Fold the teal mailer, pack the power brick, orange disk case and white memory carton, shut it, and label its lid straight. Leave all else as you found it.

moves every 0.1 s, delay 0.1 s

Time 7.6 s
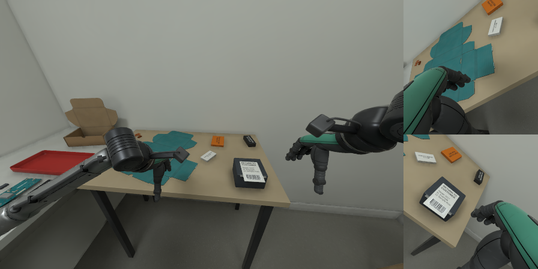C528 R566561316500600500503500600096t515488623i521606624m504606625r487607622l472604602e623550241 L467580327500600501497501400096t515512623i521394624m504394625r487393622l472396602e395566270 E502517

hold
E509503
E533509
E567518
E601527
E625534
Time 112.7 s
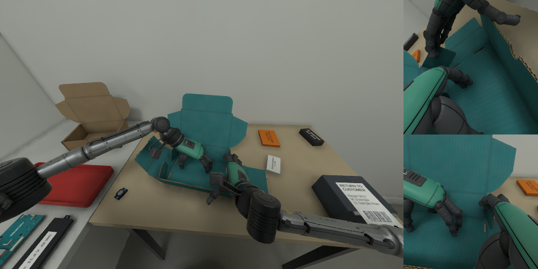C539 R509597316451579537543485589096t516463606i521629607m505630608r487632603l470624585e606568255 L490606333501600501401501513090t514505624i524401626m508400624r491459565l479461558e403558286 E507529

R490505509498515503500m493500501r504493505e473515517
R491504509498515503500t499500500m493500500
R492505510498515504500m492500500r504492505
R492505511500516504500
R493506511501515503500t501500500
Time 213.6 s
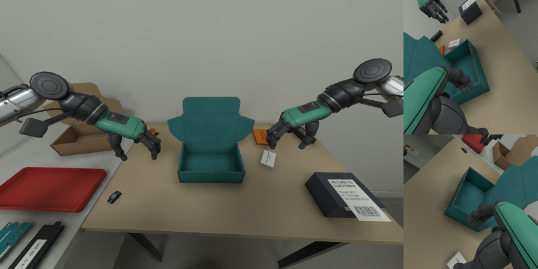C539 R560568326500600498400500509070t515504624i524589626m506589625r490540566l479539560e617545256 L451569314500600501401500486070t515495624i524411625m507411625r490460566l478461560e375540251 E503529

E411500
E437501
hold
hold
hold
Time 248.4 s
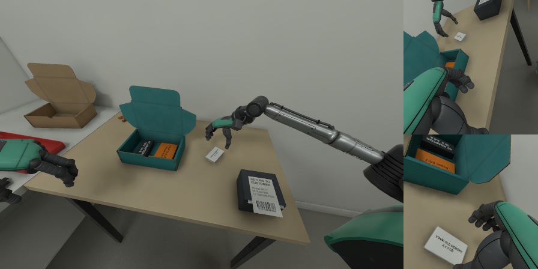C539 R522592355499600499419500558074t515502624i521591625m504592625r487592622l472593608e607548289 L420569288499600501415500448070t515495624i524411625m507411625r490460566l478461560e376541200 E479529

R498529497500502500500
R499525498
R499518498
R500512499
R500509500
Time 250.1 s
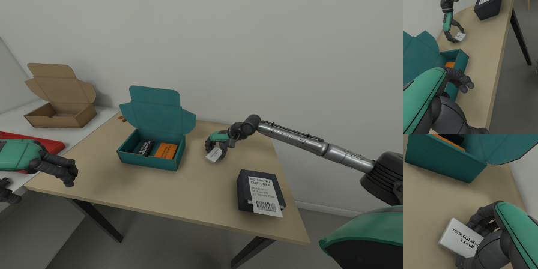C539 R521606354499600499420500560047t515514625i521577625m504577625r487577622l473577609e606552288 L420569288499600501415500448070t515495624i524411625m507411625r490460566l478461560e376541200 E479529

Rt500509499i500495500r500499500
Rt500510499i500494500m500497500r501498499l500499500
Ri500494499m500497499l500497500
hold
Rt500509499r500498500
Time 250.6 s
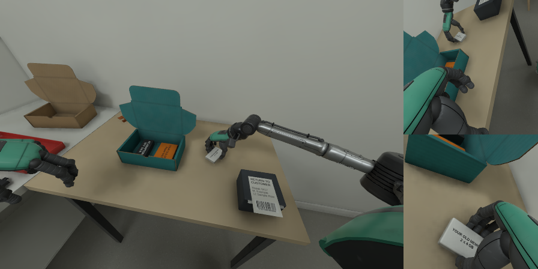C539 R521606354499600499420500560046t516515624i521575626m504576625r487575622l472573609e606552288 L420569288499600501415500448070t515495624i524411625m507411625r490460566l478461560e376541200 E479529

Rm500498500
hold
R500492500
R500479500
R500465500
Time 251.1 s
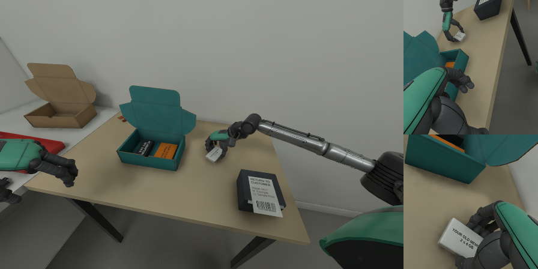C539 R521604354499600499420500560045t516515624i521575625m504575625r487575622l472571609e606552288 L420569288499600501415500448070t515495624i524411625m507411625r490460566l478461560e376541200 E479529

R500454499
R495448497500499500500
R487450491
R476461483500497500500e491494511
R466476475500496500500
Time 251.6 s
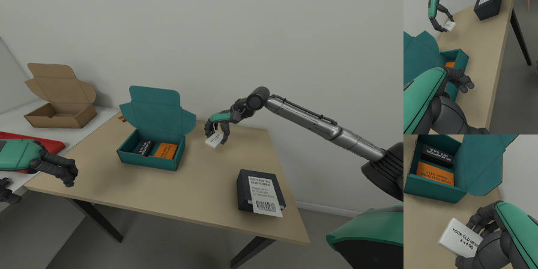C539 R518580352499600500419500559045t516515624i521575625m504575625r487575622l472571609e606547290 L420569288499600501415500448070t515495624i524411625m507411625r490460566l478461560e376541200 E479529

R458489471499495500500
R454497472499494500500
R451500480500491500500
R448501490500487500500
R448501501500484501500
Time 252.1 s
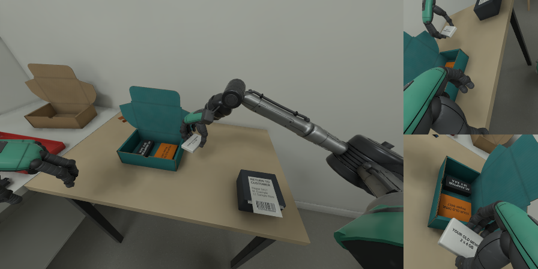C539 R494577339500600499412500548045t516515624i521575625m504575625r487575622l472571609e594551299 L420569288499600501415500448070t515495624i524411625m507411625r490460566l478461560e376541200 E479529

R452501512500482501500
R455504519500482501500
R456507522501482501500
R464513520501486500500
R478519514501493500500
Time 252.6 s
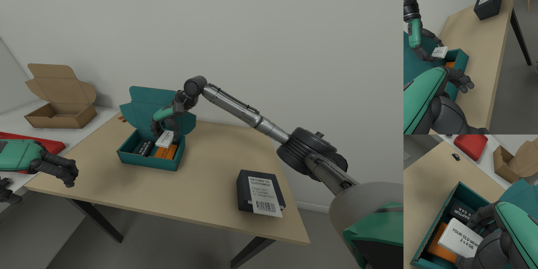C539 R469579347500600499402500518045t516515624i521575625m504575625r487575622l472571609e568555310 L420569288499600501415500448070t515495624i524411625m507411625r490460566l478461560e376541200 E479529

R491518508e491503501
R498510504500500501500
hold
hold
R501499500501500500500
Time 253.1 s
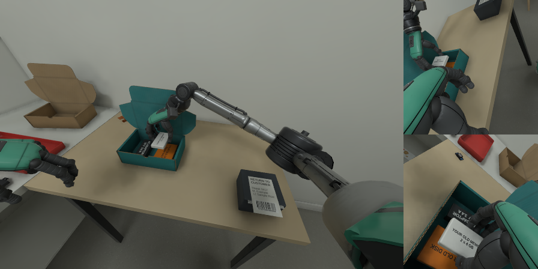C539 R465584350500600499401500514045t516515624i521575625m504575625r487575622l472571609e561555311 L420569288499600501415500448070t515495624i524411625m507411625r490460566l478461560e376541200 E479529

hold
hold
hold
R500510503
R501521506500499500500
R501530505
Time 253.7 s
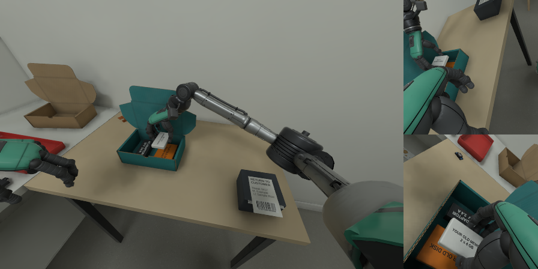C539 R465585351499600500401500514045t516515624i521575625m504575625r487575622l472571609e561556311 L420569288499600501415500448070t515495624i524411625m507411625r490460566l478461560e376541200 E479529

R500531502
R500526500
R500518500
R500512500
R500507500
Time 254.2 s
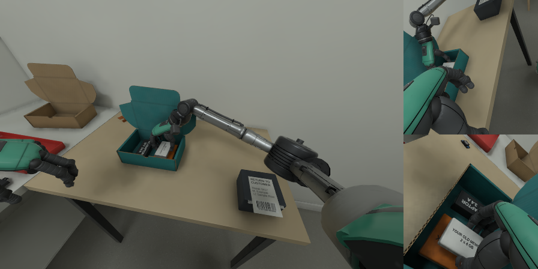C539 R465599352500600499401500513045t516515624i521575625m504575625r487575622l472571609e561561309 L420569288499600501415500448070t515495624i524411625m507411625r490460566l478461560e376541200 E479529

R501503500
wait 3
Rt500505500i500497500m500499500r500499500
Rt499500500i500499500m500499500r500499500
Rt500499500i500501500m500501500r500501500l500501500
Rt500499500i500502500m500502500r500502500l500502500
Rt500498500i500503500m500503500r500503500l500503500
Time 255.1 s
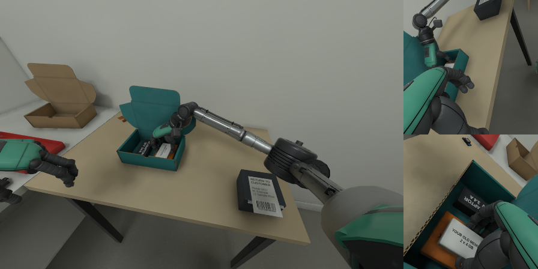C539 R466602352500600500401500513048t515513625i521576626m504576625r487575622l472572609e561562309 L420569288499600501415500448070t515495624i524411625m507411625r490460566l478461560e376541200 E479529

Rt500497500i500503500m500503500r500503500l500504500
Rt500495500i500506500m500506500r500508500l500508500
Rt500498500l501510500
Rm500504500
hold
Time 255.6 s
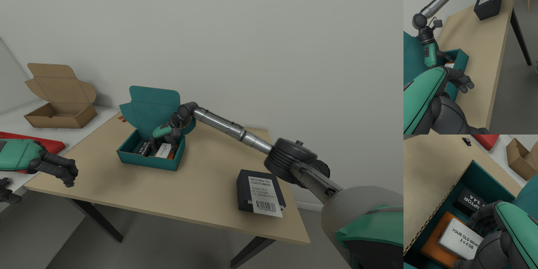C539 R466601352500600500401500513058t515509625i522583626m504583625r487584622l473582609e561562309 L420569288499600501415500448070t515495624i524411625m507411625r490460566l478461560e376541200 E479529

Rl499503500
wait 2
R500490499
R500479499
R500467500
R501459500e501482507
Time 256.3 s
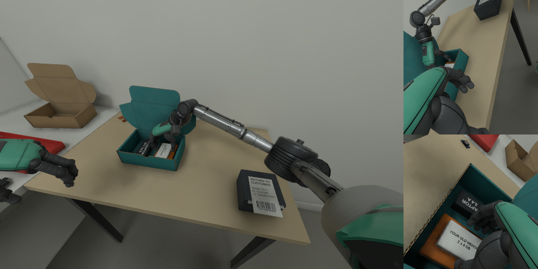C539 R466597352500600500401500513059t515509625i522583626m504584625r487584622l472586609e561561309 L420569288499600501415500448070t515495624i524411625m507411625r490460566l478461560e376541200 E479529

R508455498497503502500e508482505
R517457498495506504500e517487501
R530468501492509506500e528494496
R539481504490512508500
R543488507488513509500
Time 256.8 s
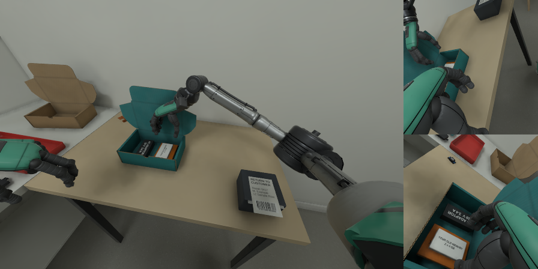C539 R472577352494600494402495521059t515509625i522583626m504584625r487584622l472586609e568554310 L420569288499600501415500448070t515495624i524411625m507411625r490460566l478461560e376541200 E479529

R544489508488513509500
R543489508488513509500
R543489507488514509500
R544490507488514509500
R543491507489513508500
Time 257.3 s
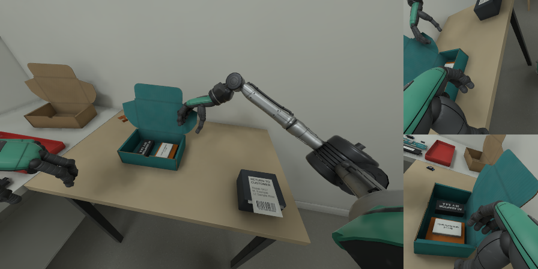C539 R494570354474594477412487546059t515509625i522583626m504584625r487584622l472586609e588555302 L420569288499600501415500448070t515495624i524411625m507411625r490460566l478461560e376541200 E479529

R535492506491510506500e525493484
R524494504493507505500
R512497502496504503500
hold
R500499500
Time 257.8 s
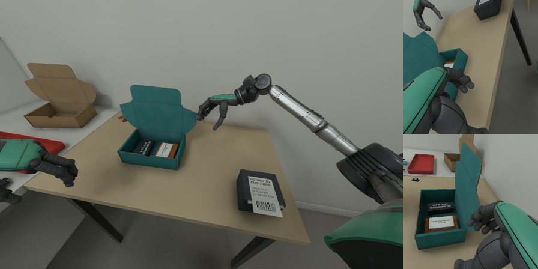C539 R509566356459586470423485562059t515509625i522583626m504584625r487584622l472586609e599553295 L420569288499600501415500448070t515495624i524411625m507411625r490460566l478461560e376541200 E479529

hold
B500501499
B502506493
B507517481
B512530467
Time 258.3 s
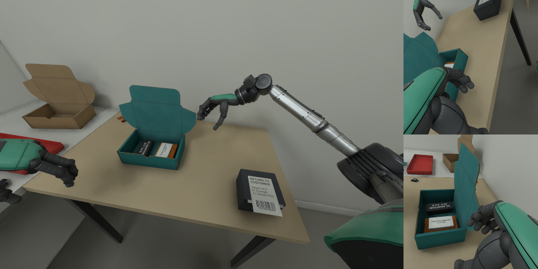C539 R509566357459586470423485562059t515509625i522583626m504584625r487584622l472586609e599553295 L419568288499600501415500448070t515495624i524411625m507411625r490460566l478461560e376541199 E479529

B517541455
B521549446
B524555438
B526558434
B526558433
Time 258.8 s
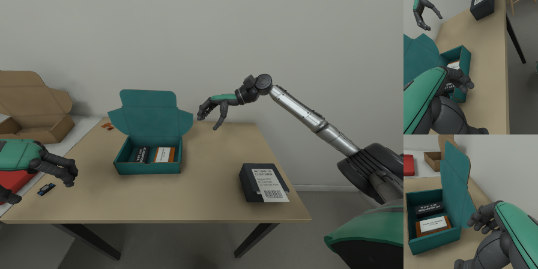C539 R510566357459586470423485562059t515509625i522583626m504584625r487584622l472586609e600553297 L420569288499600501415500448070t515495624i524411625m507411625r490460566l478461560e379541197 E479529

B525556436
B523552441
B520545449
B515536460
B510524472
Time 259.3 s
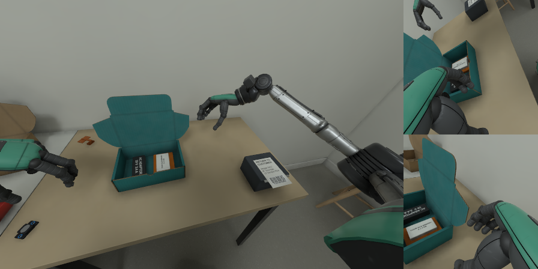C539 R510566356459586470423485562059t515509625i522583626m504584625r487584622l472586609e601553296 L420569288499600501415500448070t515495624i524411625m507411625r490460566l478461560e379541198 E479529

B505512486
hold
hold
hold
hold
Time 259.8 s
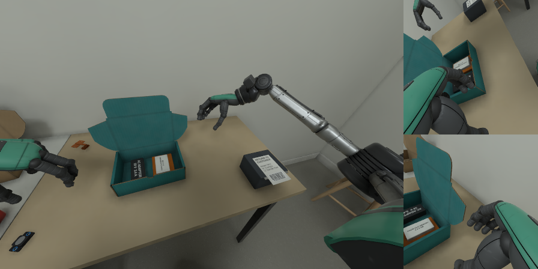C539 R509566356459586470423485562059t515509625i522583626m504584625r487584622l472586609e599553295 L420568288499600501415500448070t515495624i524411625m507411625r490460566l478461560e375541200 E479529

hold
hold
hold
hold
E512500
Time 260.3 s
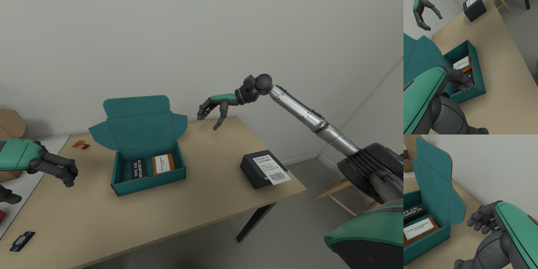C539 R510566356459586470423485562059t515509625i522583626m504584625r487584622l472586609e599553295 L420569288499600501415500448070t515495624i524411625m507411625r490460566l478461560e376541200 E479529

E537500
E564500
E578500
E569500
hold
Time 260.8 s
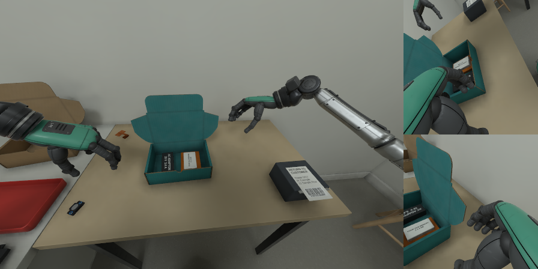C539 R541566350453586481440485579059t515509625i522583626m504584625r487584622l472586609e613553268 L437568305499600501405500470070t515495624i524411625m507411625r490460566l478461560e373540231 E494529

hold
hold
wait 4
Lt500501500i500499501
Lt500504500i499496501m499498500r500501502
Lt500509500i499491501m499493501r499502518l502503509
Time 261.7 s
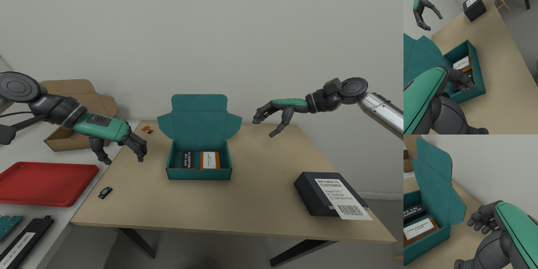C540 R554566345451586486449485585059t515509625i522583626m504584625r487584622l472586609e617552256 L446568311500600501402500481071t515496624i524410625m507410625r490460566l478461560e374540244 E500529

Lt500513499i498490500m498487500r497481546l500494533
Lt500513499i498491499m498486500r497445552l496465548
Li498492498r498438536l490437534
Lr500452510l492444512
Lr500481499l498470496
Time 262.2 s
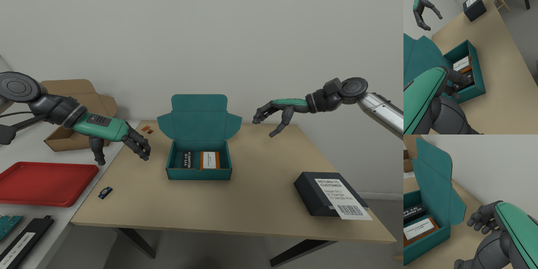C540 R554566345451586486449485585059t515509625i522583626m504584625r487584622l472586609e617552256 L446568311499600501402500481096t515511623i521396625m504395626r487407624l473417610e374540244 E500529

Lm500499500r500491498l501488494
Ll501493496
Ri499502500m500501500r500501500l500501500 Lt500498501i500504501r500499499l500497499
R499500503499502502500t500497500i499504500m500504500r500503500l501503500 L503500501500497500500t500489501i500509501m500506499r500507500l500506503
R498500508497505504500 L508501504501492499500t500483501i500514501m500512500r500512500l500508504
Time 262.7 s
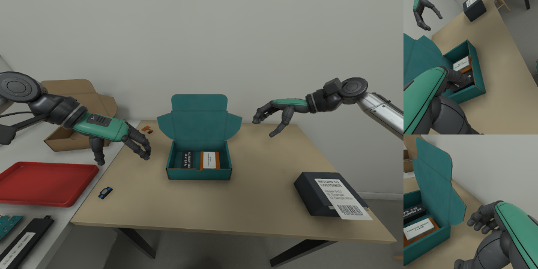C540 R554566345451586486449485585060t515509625i521584626m504584625r487585622l472587609e617552256 L446568312499600501402500480096t515511623i521397625m504394626r487395621l472397603e374540244 E500529

R497501514496508507500l500502500 L514502507501488499500i500513500m500512500r500512500l500509504
R497501519495510509500r500501500 L518503509501484499500t500489500i500512500m500512500r500512500l500508503
R497502521494511511500 L521503510502481499500t500488500i500512500m500512500r500512500l500511501
R498501521493512511500 L522503510502481498500t500486500i500512500m500512500r500512500l500511500
R498502521493512511500 L521503509502481498500t500488500i500512500m500512500r500512500l500509499
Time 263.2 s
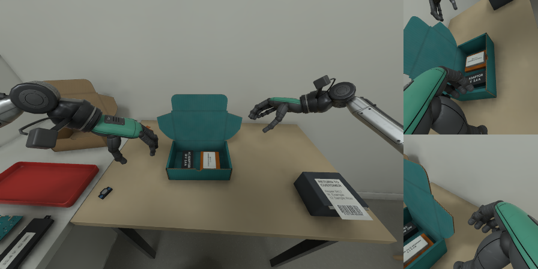C540 R552566354436576487466487593065t515506625i521587626m504587625r487587622l472590609e614555259 L454570316501600504411502455059t515489624i521417625m504413625r488414622l473416610e375542247 E500529

R498502521494512510500 L521503508502481498500t500490500i500512500m500512500r500512500l500509500
R499502521494513510500 L522503507502481499500t500492500i500505500m500512500r500511500l500505500
R499502521494513511500 L522504506502481499500t500498500i500505500m500505500r500505500l500505500
R497503521494512511500 L523503505502481499500t500498500m500505500r500504500l500503500
R494504521494512510500 L523503503502481498500t500497499i500503499m500501499
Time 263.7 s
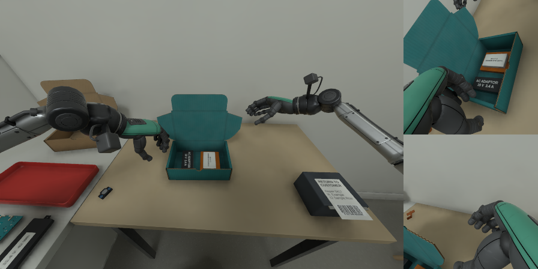C540 R551567366420560495490494599065t515506625i521587626m504587625r487587622l472590609e610558263 L466572320501600507432506427033t515477624i521430625m504428625r488429622l473427609e379546254 E500529

R488504516495509508500 L523503502502480498500t501485497i500508498m500505499
R482506509497505505500 L522504501501480499500t500498500i500502500m500501500l500501500
R484505503 L523503500502481499500t501490497i500506499m500503499
R492502500500501500500 L524503499502481499500t499507501i500496501m500500501e525508528
L524503498502481499500
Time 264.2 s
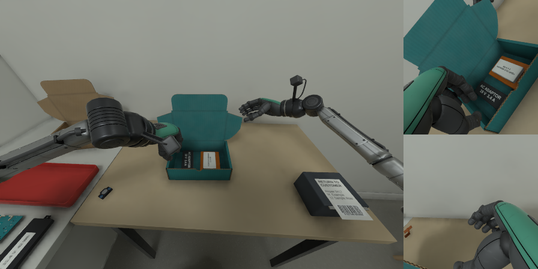C540 R544569372414551500501501600065t515506625i521587626m504587625r487587622l472590609e606561266 L478574321501599511462510408018t516467622i521437624m504432624r488431622l473429609e388552267 E500529

L524504498502481499500m500499501
L525507499502481498500t500503501
L526513499501481499500
L522519500501486499500
L515523500501493500500
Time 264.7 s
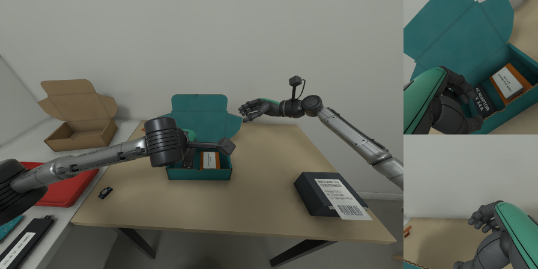C540 R544569372414552501501500600065t515506625i521587626m504587625r487587622l472590609e606561266 L491578321500599513496513401028t515475624i521432625m504432625r488431622l473429609e406557281 E500529

L507519500
L502509500
hold
hold
hold
R500500500
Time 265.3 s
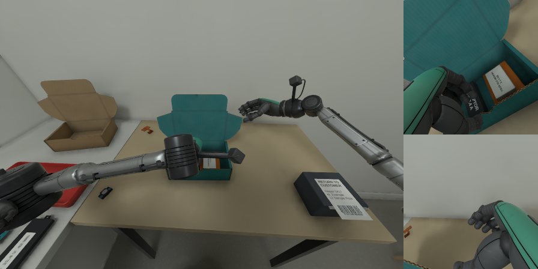C540 R544569372414552501501500600065t515506625i521587626m504587625r487587622l472590609e606561266 L494585321499599514499514401028t515475624i521432625m504432625r488431622l473429609e411561282 E500529

hold
L500499499
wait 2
R499500500 L500501500
R494505500e501499500 L500508500
R489511499 L500517500e496504497
R487514499 L500522500500500499500e496505495
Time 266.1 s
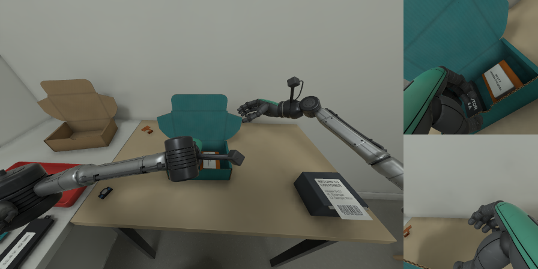C540 R542570372414552501501500600065t515506625i521587626m504587625r487587622l472590609e606561267 L494587321499599514499514401028t515475624i521432625m504432625r488431622l473429609e411561282 E500529

R486514499 L500522500
R486513499 L500518499
R488512499 L500512499
R492508499 L500505500
hold
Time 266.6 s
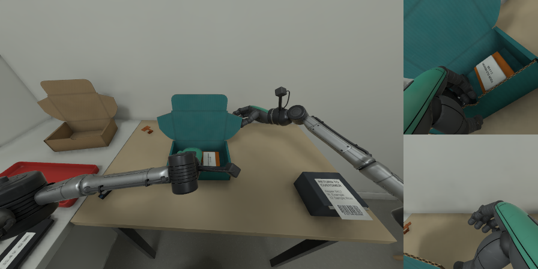C540 R536577371414552501501501600065t515506625i521587626m504587625r487587622l472590609e604563267 L494596321500599514499514401028t515475624i521432625m504432625r488431622l473429609e410564280 E500529

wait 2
Lt500495500i500504500m500505500r500505500l500505500
R499500500
Li500504500m500505500r500505500l500505500
Lt500496500i500504500m500506500r500505500l500505500
R500499499 Lt500497500i500504500m500505500r500505500l500505500
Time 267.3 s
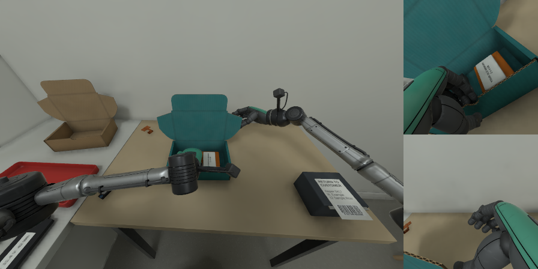C540 R535578371414552501501500600065t515506625i521587626m504587625r487587622l472590609e604564267 L494596321500599514499514401019t515470624i521436625m504436626r488436622l473434609e410564280 E500529

Lt500497500i500505500m500506500r500505500l500505500
Lt500496500i500505500m500506500r500505500l500506500
Lt500496500i500505500m500506500r500505500l500506500
Lt500496500i500505500m500506499r500505500l500506500
Lt500496500i500505500r500505500l500505500
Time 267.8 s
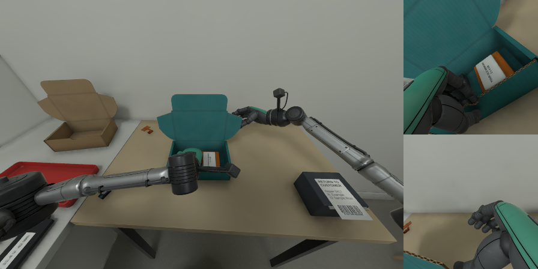C540 R535578371414552501501500600065t515506625i521587626m504587625r487587622l472590609e604564267 L494596321500599514499514401006t515465624i521443625m504445626r487443622l472442609e410564280 E500529

R501500497 L500502500t500496500i500505500m500501500r500504500
R502500494 L500504499t500499500i500502500r500504500l500503500
R502499490 L500506499t501486495i500506497m500504498r500503499l501502499
R502499488 L500506499t503472487i499513493m501509495r501505498l501503499
R501500486 L500505499t505463479i499518490m501511493r501507497
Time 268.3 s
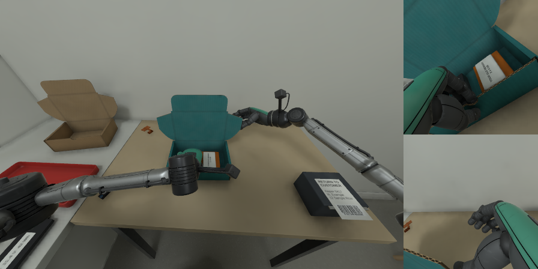C540 R535578369414552501501500600065t515506625i521587626m504587625r487587622l472590609e606564265 L494597321500599514499514401000t515462624i521448625m504448626r487448622l472447610e410565279 E500529

R500500485 Lt505465480i499517491m501511494
R497500484 Li499518492l502503499
R495500483 Lt505466481
R491499484t500497499 Lr502507497
R489500486t501495499 Li498517491l501503499
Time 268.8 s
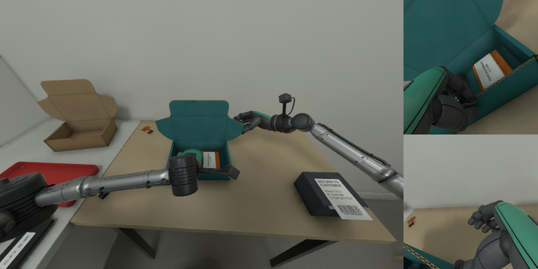C540 R535578361414552501501500600062t514509625i521587626m504587625r487587622l472590609e610563259 L494597321500599514499514401000t515460623i522449625m505448625r487448622l472447609e409565279 E500529

R491500491
Rt503493500
Rt503493500
hold
Rt503493500
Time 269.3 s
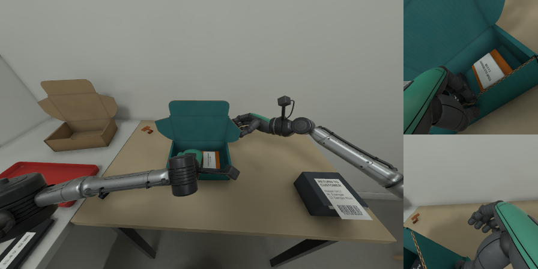C540 R532578357414552501501500600063t514509624i521587626m504587625r487587622l472590609e612562257 L494597321500599514499514401000t515461623i520449624m505449625r488449622l472448609e409565279 E500529

hold
R496500496t502504501i500496500m500495500r500495500l500496500
R490499486t501505501
R485498482i500496500m500495500l500496500
R483498488t501503500i500496500m500495500r500495500l500496500
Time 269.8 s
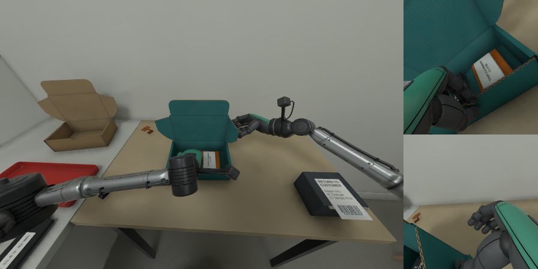C540 R530578355415552501501500600056t514513624i521584626m504584625r487584622l473586609e613562256 L494597321500599514498514401000t515461623i520449624m505449625r488449622l472448609e409565279 E500529

R482500496t501502500i500495500m500495500r500495500l500495500
R483501501t501502500m500495500r500495500
R485501503t501503500i501495500m500495500r500495500l500496500
R487500504t501503500i501495500m500495500r500495500l500496500
R488500504t501504500i500495500m500495500r500494500l500496500
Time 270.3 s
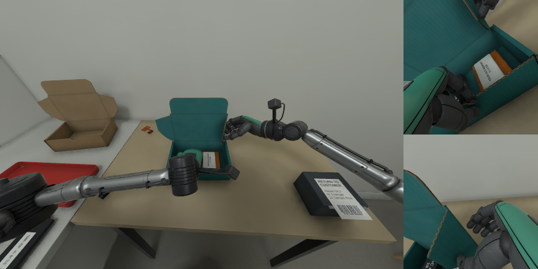C539 R522577352414552500501501600045t514517624i521578626m504577625r487577622l473580609e611563258 L494597321500599514499514401000t515461623i520449624m505449625r488449622l472448609e410565279 E500529

R490501505t501504500i500494500m500495500r500494500l500496500e495500507
R492501505t501504500i500494500m500495500r500494500l500496500
R494500505t501499500i500494500m500495500r500494500l500496500
R495501504i500494500m500495500r500494500l500496500
R496501504i500494500m500495500r500494500l500495500 Lt505466481m499510495r501507496l502502499
